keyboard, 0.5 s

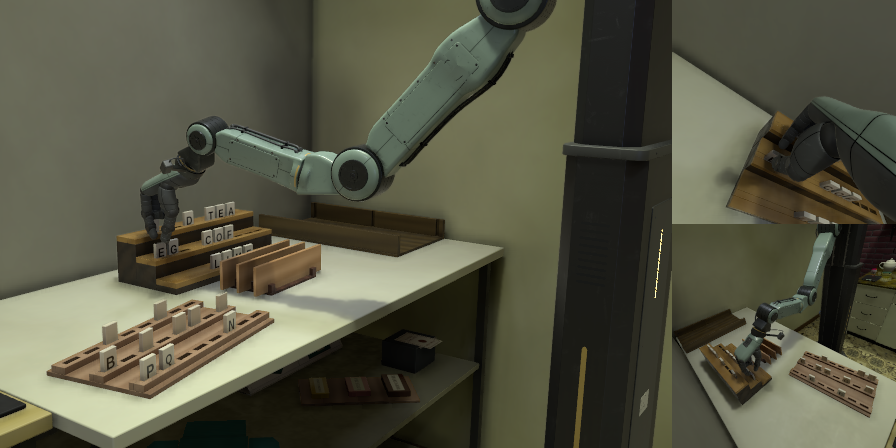R -379 354 1590, -6 100 5, -78 -8 62, 6, tips 19 38 149, 21 74 150, 8 52 81, -14 50 73. Base. Camera 477, 0 20 98, 100 -1 0

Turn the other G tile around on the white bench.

> d18 r10 s98 q4 index 0 -1 0 middle 0 0 3 ring 1 -1 3
